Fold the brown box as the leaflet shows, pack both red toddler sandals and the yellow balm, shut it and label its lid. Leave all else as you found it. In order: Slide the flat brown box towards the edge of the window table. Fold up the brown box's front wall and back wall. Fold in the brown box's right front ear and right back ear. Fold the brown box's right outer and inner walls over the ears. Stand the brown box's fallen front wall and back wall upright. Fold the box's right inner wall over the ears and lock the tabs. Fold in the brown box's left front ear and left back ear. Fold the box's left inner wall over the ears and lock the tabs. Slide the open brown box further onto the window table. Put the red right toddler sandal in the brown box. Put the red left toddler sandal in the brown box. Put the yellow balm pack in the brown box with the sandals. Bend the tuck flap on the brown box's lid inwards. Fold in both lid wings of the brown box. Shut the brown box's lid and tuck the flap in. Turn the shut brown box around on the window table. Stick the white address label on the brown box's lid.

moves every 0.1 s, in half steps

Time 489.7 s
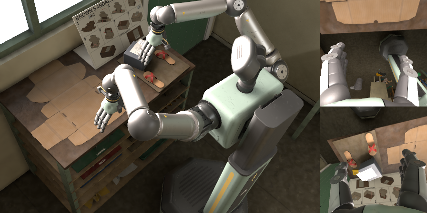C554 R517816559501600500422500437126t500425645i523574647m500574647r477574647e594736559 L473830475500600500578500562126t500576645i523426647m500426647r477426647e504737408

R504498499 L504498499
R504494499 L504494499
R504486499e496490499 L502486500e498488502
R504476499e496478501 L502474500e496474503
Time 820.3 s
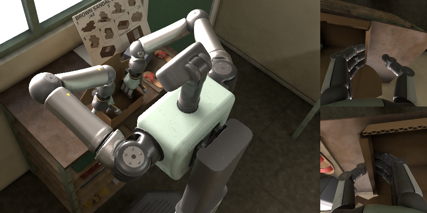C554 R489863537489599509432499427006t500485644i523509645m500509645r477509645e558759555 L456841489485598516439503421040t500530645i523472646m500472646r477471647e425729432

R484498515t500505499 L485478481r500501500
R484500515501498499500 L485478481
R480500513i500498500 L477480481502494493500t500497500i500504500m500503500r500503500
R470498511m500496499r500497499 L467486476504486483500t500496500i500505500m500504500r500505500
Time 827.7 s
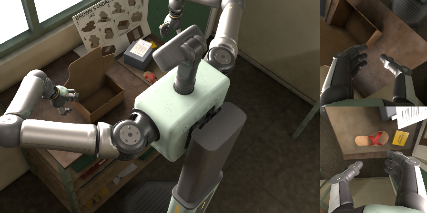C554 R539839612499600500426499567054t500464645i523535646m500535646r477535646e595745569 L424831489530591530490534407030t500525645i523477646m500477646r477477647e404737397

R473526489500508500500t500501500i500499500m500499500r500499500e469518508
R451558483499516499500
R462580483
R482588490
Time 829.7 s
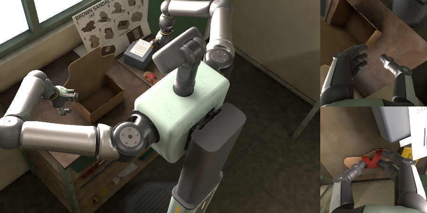C554 R531864607500600500431500572030t500470645i523527647m500518647r477529647e585755572 L424831489530591530490534407030t500525645i523477646m500477646r477477647e404738396

Rm500494500
Rm500494500
Rm500494500
Rm500494500
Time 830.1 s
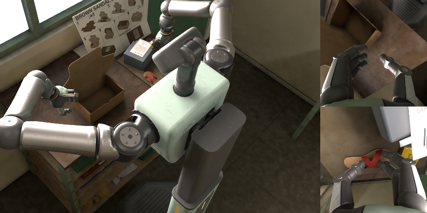C554 R531864607500600500431500572025t500470645i523527647m500512647r477529647e585755572 L424831489530591530490534407030t500525645i523477646m500477646r477477647e404738396

Rm500493499
Rt500503500m500497499r500499500
Rt500508498i500496499m500496498r500496499
Rt500513497i500494499m500495497r500494499
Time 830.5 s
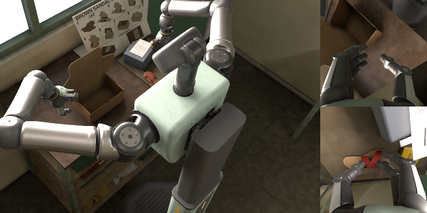C554 R531864607500600500431500572021t500470645i523527647m500509647r477528647e585755572 L424831489530591530490534407030t500525645i523477646m500477646r477477647e404738396

Rt500514496i500493499m500494497r500493499
Rt500513496i500492498m500493497r500494499
Ri500490498m500492497r500495499
Rt500511497
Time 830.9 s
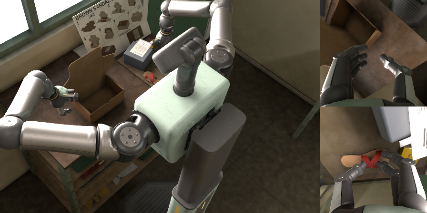C554 R530864607500600500431500572015t500475644i523526646m500507646r477524646e585755572 L424831489530591530490534407030t500525645i523477646m500477646r477477647e404738396

hold
hold
R506484500t500507499i500493499m500496499r500498500
R508470503
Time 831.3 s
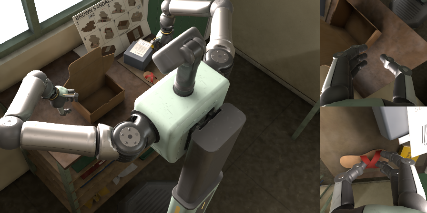C554 R531862608500600500431500572015t500475644i523525647m500507647r477523646e586755571 L424831489530591530490534407030t500525645i523477646m500477646r477477647e404738396

R508464506m500495498
R505464506t500507498i500493498e500482500 Le500498506
R503476503e494486503
hold
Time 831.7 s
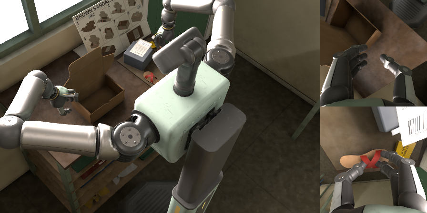C554 R532856609500600500431500572015t500475645i523525647m500507647r477523646e587752571 L424831489530591530490535407030t500525645i523477646m500477646r477477647e404737396

hold
hold
R503462500
R504428502
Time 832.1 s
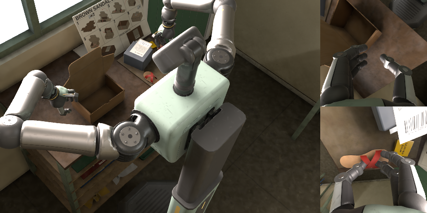C554 R532851610500600500431500572015t500475644i523525647m500507647r477523646e588751571 L424831490530591530490534407030t500525645i523477646m500477646r477477647e404737396

R504414502
R502420496500498500500
R480450470500480500500t500509497i500492498m500494497r500498499
R456482439501460499500t500508498i500493498m500495498e483484502
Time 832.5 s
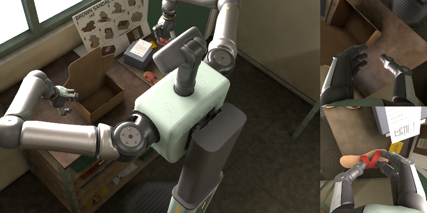C554 R530838606500600500424500565015t500475644i523525647m500507647r477523646e591746570 L424831489530591530490534407030t500525645i523477646m500477646r477477647e404737396

R445496428501452499500t500507498r500499499e473476503
R445496425499450499500e466476505
R447496424499452499500e462486506
R448498425500452500500e460488505
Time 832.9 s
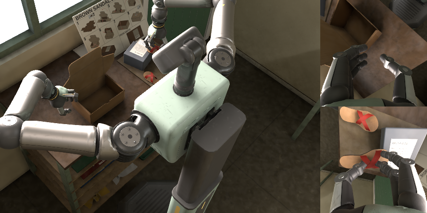C554 R518838589500600501405500532015t500475644i523525647m500507647r477523645e585741571 L424831489530591530490534407030t500525645i523477646m500477646r477477647e404737396

R448498425500450500500
R447496426499452501500
R445496425499452501500
R447496426500450500500
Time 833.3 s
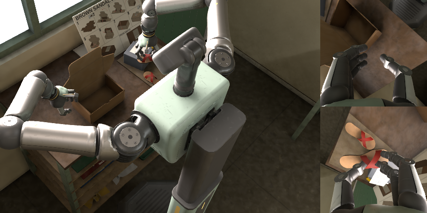C554 R506837573500600501400500494015t500475644i523525647m500507647r477523645e576739572 L424831489530591530490534407030t500525645i523477646m500477646r477477647e404738396

R447496426500452500500
R447496426499452499500e431488497
R448496428500452500500e431488494
R445496428500454500500e428490491
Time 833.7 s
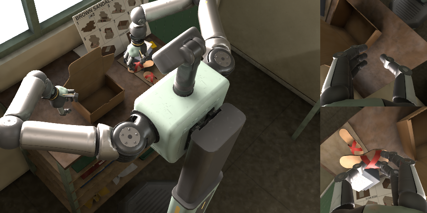C554 R494837558500600501409500459015t500475644i523525647m500507647r477523645e563737571 L424831489530591530490534407030t500525645i523477646m500477646r477477647e404737396

R433500432501464501500e413494483
R417504438504478504500e404498478
R412506442504486504500
R412504442504486504500
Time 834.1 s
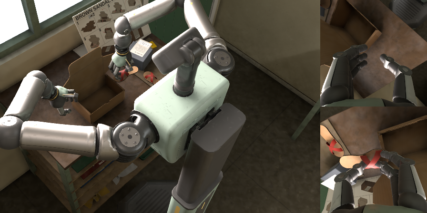C554 R475838544498600503418500443015t500475644i523525647m500507647r477523645e543736567 L424831489530591530490534407030t500525645i523477646m500477646r477477647e404737396

R411504441505484506500
R412504442505484506500
R412504442505486506500e412502448
R412504442505486506500
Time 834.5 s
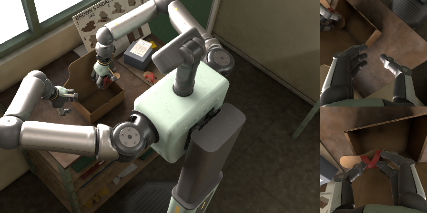C554 R455839531494600507425500434015t500475644i523525647m500507647r477523645e523738557 L424831489530591530490534407030t500525645i523477646m500477646r477477647e404737396

R412504442504484504500i500492497
R419510447504486504500 L503498500
R451538469504492504500i500492498r500500501
R483566494t500508498r500499500
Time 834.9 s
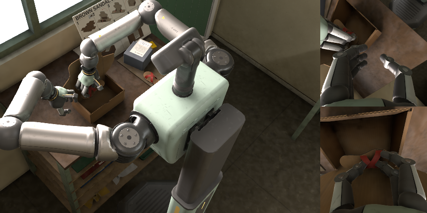C554 R441844522492599509430500428015t500475644i523525646m500507647r477523645e508742545 L424831489530590530490535407030t500525645i523477646m500477646r477477647e404737396

R501580507t500509498i500491498m500494498r500498500
R503578509t500510497m500493497
R501556504
R503536500t500511497i500489497m500492497r500497499
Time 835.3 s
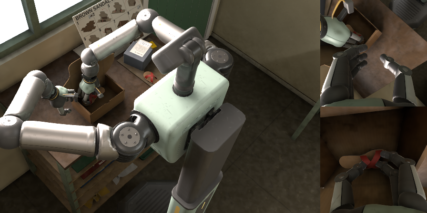C554 R440861524491599508430500428014t500476644i523525646m500507647r477522646e506752543 L424831489530591530490534407030t500525645i523477646m500477646r477477647e404738397

R500526500t500509498i500490498m500493498r500498500
R501524501t500506499i500491498m500494498r500499500
R504514502
Rt500508498i500493498
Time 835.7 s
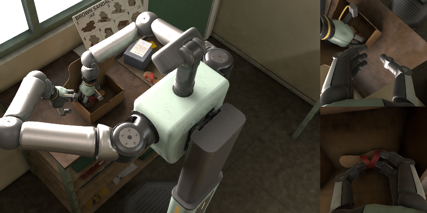C554 R440864523491599508430499428014t500474645i523523646m500505647r477521645e506756543 L424831489530590530490535407030t500525645i523477646m500477646r477477647e404737396

Rt500511497
Rt500512496i500492498
R503498500500500500500t500513496r500499500
hold
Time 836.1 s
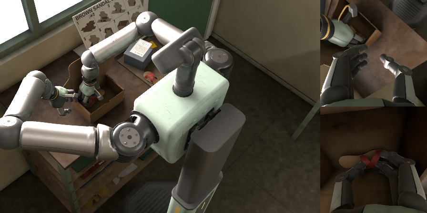C554 R440864524491599508430499428013t500475645i523523645m500506647r477521645e506756543 L424831489530590530490535407030t500525645i523477646m500477646r477477647e404738396

Rm500494498
hold
R503498500500500500500
hold
hold
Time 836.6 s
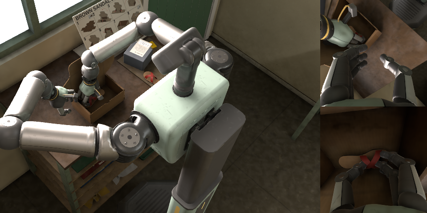C554 R440864524490599507430499428013t500476644i523523646m500506647r477521646e506756543 L424831489530590530490535407030t500525645i523477646m500477646r477477647e404738396

hold
Rt500510497m500494497
Rt500505499i500496500m500497499r500499500
Rt500499500i500499500m500500501r500501500
Ri500501500m500501500
hold
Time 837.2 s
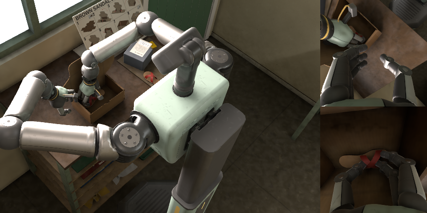C554 R440864524491599508430499428016t500473645i523525646m500507648r477522646e506755543 L424831489530590530490535407030t500525645i523477646m500477646r477477647e404738396

Rt500500499i500501500m500501499r500502500
Rt500499500i500502500m500502500r500502500
Rt500495500i500506500m500506499r500506500
Rt500490500i500512501m500514499r500509501
Rt500485500i500514501m500515499r500512501
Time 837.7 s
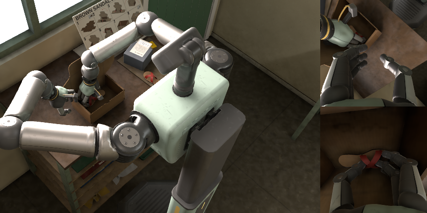C554 R440864524491599508430499428025t500470645i523530646m500512647r477527646e506756543 L424831489530590530490535407030t500525645i523477646m500477646r477477647e404738396

Rt500486500i500509501m500516500
Rt500494500i500503500m500515500
Rt500500501i500499500m500513500r500501500
R504484499501500499500t500503500i500498500
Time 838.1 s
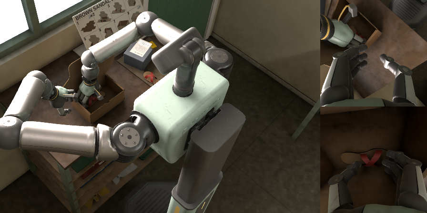C554 R440864524491599508430499428053t500459645i523538647m500530647r477535647e506756543 L424831489530590530490535407030t500525645i523477646m500477646r477477647e404738396

R507460499t500504500i500497500
R509426495
R509396495
R532410511499510499500
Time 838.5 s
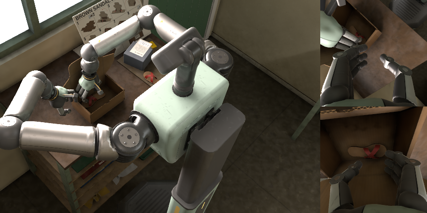C554 R441849523491599509430500428054t500463645i523536647m500535647r477535647e508747545 L424831489530590530490535407030t500525645i523477646m500477646r477477647e404738396

R568452537496528498500e551470545
R590484555494538497500
R596492561493542496500e576492557
R593490558493542498500e575478547
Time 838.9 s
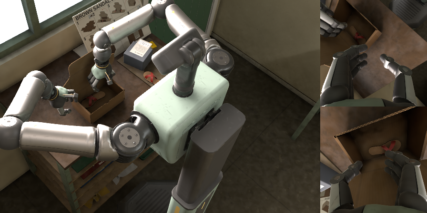C554 R458843533495600507414499448054t500463645i523535647m500535647r477535647e523742557 L424831489530590530490535407030t500525645i523477646m500477646r477477647e404738396

R593490555494540497500e581478545
R592490553493540496500e584494542
R593490555493540496500e588502538
R593490558494542497500e595500534
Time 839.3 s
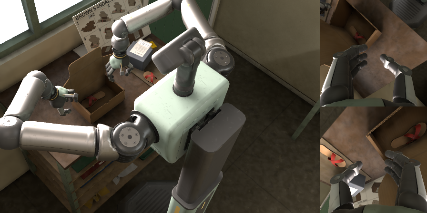C554 R478840546498600503403499477054t500463645i523535647m500535647r477535647e543739567 L424831489530590530490535407030t500525645i523477646m500477646r477477647e404737396

R592492556494540497500e594502527
R586496548496544498500e587508519
R573506533499550501500e572512512
R562512522500552503500
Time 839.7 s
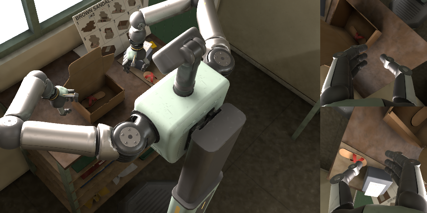C554 R494840555499600501400499507054t500463645i523535647m500535647r477535647e563740571 L424831489530591530490534407030t500525645i523477646m500477646r477477647e404738396

R560512520500554503500
R562512522501552501500
R562514522503552503500
R562514522501554504500
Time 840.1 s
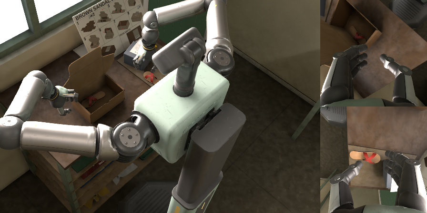C554 R509843561497600502414496550054t500463645i523535647m500535647r477535647e578744572 L424831489530590530490535407030t500525645i523477646m500477646r477477647e404738396

R562512522501554504500
R546508514501538501500
R520502503500516500500
hold
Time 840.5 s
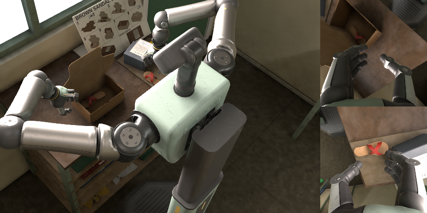C554 R519845565496600504432495573054t500463645i523535647m500535647r477535647e589747571 L424831489530591530490534407030t500525645i523477646m500477646r477477647e404738396

hold
hold
hold
R494542500500496500500e474510505
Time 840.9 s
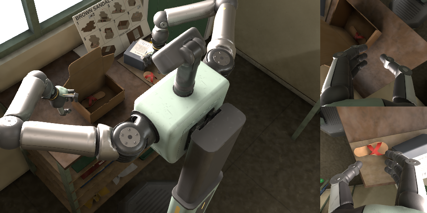C554 R518845565496600504431495573054t500463645i523535647m500535647r477535647e589747571 L424831489530591530490534407030t500525645i523477646m500477646r477477647e404738396

R487582501500494500500e462526509
R490574501e467528506
R496546501
R500532500501500501500
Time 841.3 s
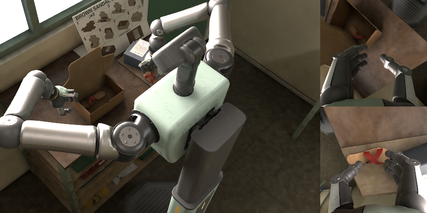C554 R516860565497600503430496571054t500463645i523535647m500535647r477535647e582752572 L424831490530591530490534407030t500525645i523477646m500477646r477477647e404737397

R503528500t500502500i500498500m500498500r500498500
R501518499t500505500i500495500m500495500r500495500
Ri500495500r500495500
Rt500505500i500495500m500495500r500499500
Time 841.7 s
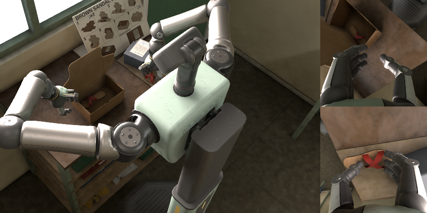C554 R516864565496600504430495571050t500465645i523533647m500532647r477533647e581754572 L424831489530591530490534407030t500525645i523477646m500477646r477477647e404737397

R501498499t500505500i500495500m500495500r500501500
Rt500505500i500495500m500495500
Rt500505500i500500499m500495500
Rt500505500i500501500m500495500
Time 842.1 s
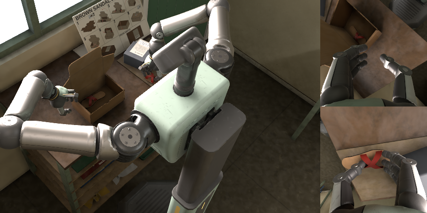C554 R516864565496600504430495571038t500471645i523528647m500526647r477533647e582754572 L424831489530591530490534407030t500525645i523477646m500477646r477477647e404737397

Rt500505500m500495500
Rt500505500m500495500
Rt500505500m500495500
Rt500505500m500495500
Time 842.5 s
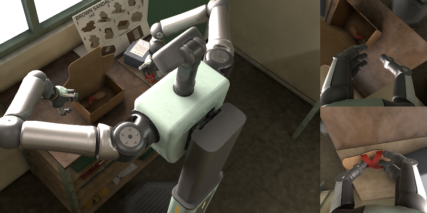C554 R516864565496600504430495571027t500476645i523530647m500521647r477533647e582754572 L424831489530591530490534407030t500525645i523477646m500477646r477477647e404737397

Rt500505500m500495500
Rt500499500m500495500
Rm500495500
Rm500494500
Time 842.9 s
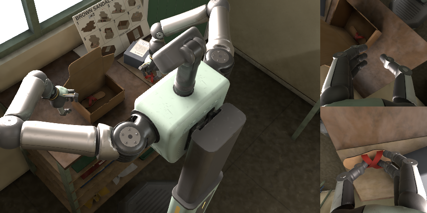C554 R516864565496600504430495571021t500478645i523530647m500516647r477533647e582754572 L424831489530591530490534407030t500525645i523477646m500477646r477477647e404737397

Rm500494500
Rm500494500
Rm500494500
Rt500503499i500498500m500498499r500499500
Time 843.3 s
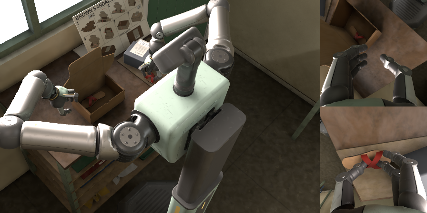C554 R516864565496600504430495571017t500476645i523530647m500510648r477533647e582754572 L424831489530591530490534407030t500525645i523477646m500477646r477477647e404737397

Rt500507498i500496499m500498498r500497499
Rt500508498
Rm500498499r500497500
Rt500506498i500496499m500497499r500497500
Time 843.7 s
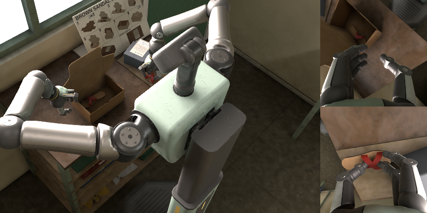C554 R516864565496600504430495571014t500479644i523529647m500510646r477531646e582754572 L424831489530591530490534407030t500525645i523477646m500477646r477477647e404737397

Rt500507498i500495499m500496499r500496500
Ri500494499m500495498
Rt500507498
R501494499t500507498i500494499r500496499
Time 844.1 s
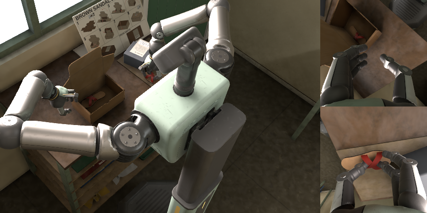C554 R516864565496600504430495571012t500480644i523528646m500509646r477530646e582754572 L424831489530591530490534407030t500525645i523477646m500477646r477477647e404737397

R504474496
R506452492
R499436484
R491428479e494464500
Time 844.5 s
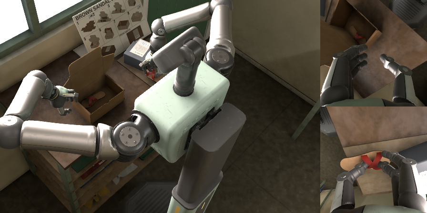C554 R516855564496600504430494571011t500480644i523527646m500509646r477530646e584751572 L424831489530591530490534407030t500525645i523477646m500477646r477477647e404737397

R488426478t500508497i500495499m500494498r500496499
R486430480500496500500t500507498m500495498
R482454484500480497500t500508497m500494498
R476480489500462497500t500506498i500496499m500495498
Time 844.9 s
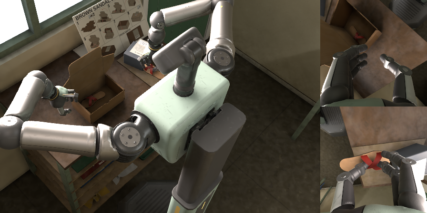C554 R513842560496600504425494566011t500481644i523526646m500509646r477529646e583744572 L424831489530591530490534407030t500525645i523477646m500477646r477477647e404738397

R472492491500452497500
R472494491500452497500m500494498
R472492491500452497500t500508498i500496499m500493498r500496499
R472490491499452499500t500506498m500494498e460488499
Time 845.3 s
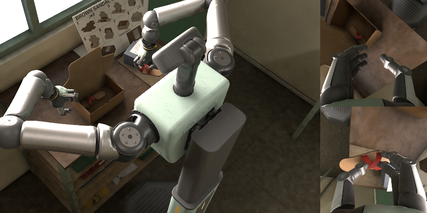C554 R507840558497600503408496539010t500481644i523526646m500509646r477529646e575743572 L424831489530591530490534407030t500525645i523477646m500477646r477477647e404738397

R472490491499454499500e463484499
R473492492500452497500t500507498m500493497
R472492491500452497500t500506499i500497500m500494498
R472492491499452499500
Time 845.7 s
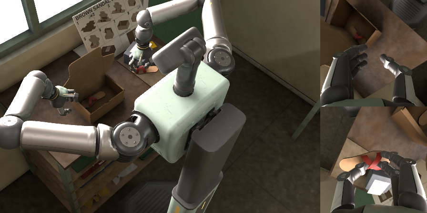C554 R500839557498600501400498498010t500481644i523525646m500509647r477529646e567740572 L424831489530591530490534407030t500525645i523477646m500477646r477477647e404738396

R472492491500452500500t500505499i500498500
R472490491501452499500t500506498i500497499
R475490491500454497500i500498499e461484493
R471492486500456497500i500497499
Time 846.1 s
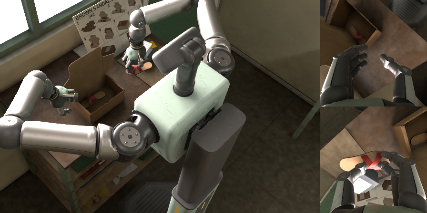C554 R494837555499600500406500466010t500481644i523525646m500509647r477529646e560738571 L424831489530591530490534407030t500525645i523477646m500477646r477477647e404738396

R454498463500466500500i500498500r500497500
R437502439499478501500i500497499m500493497r500496499
R431506427499484501500
R429506424498486504500e416500472
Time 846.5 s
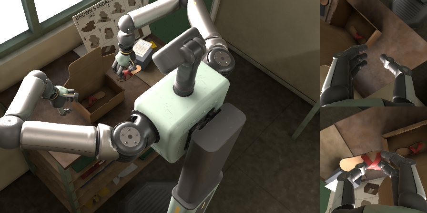C554 R481838544500600499417499444010t500481644i523525646m500509647r477529646e545738567 L424831489530591530490534407030t500525645i523477646m500477646r477477647e404738396

R431506427498486504500e416504467
R431504427498486504500e419508464
R433504429497486503500
R431504427497484503500
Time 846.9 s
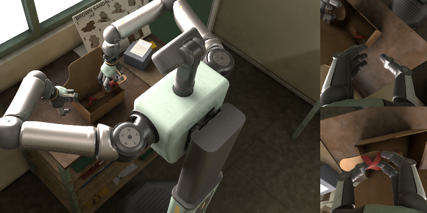C554 R465839527498600498424497435010t500481644i523525646m500509647r477529646e527738560 L424831489530591530490534407030t500525645i523477646m500477646r477477647e404738396

R431506427500484503500
R435510432500486503500
R463536461
R490566487e476538484
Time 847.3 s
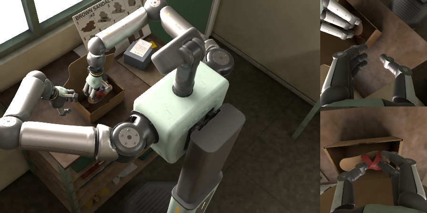C554 R451844514497600497430496429010t500481644i523525646m500509647r477529646e513743550 L424831489530590530490535407030t500525645i523477646m500477646r477477647e404738396

R504580502t500508498i500496500m500492497r500495499
R504576504500498503500t500509498
R504558502t500510497i500495499m500491496r500494499
R504536499i500495499
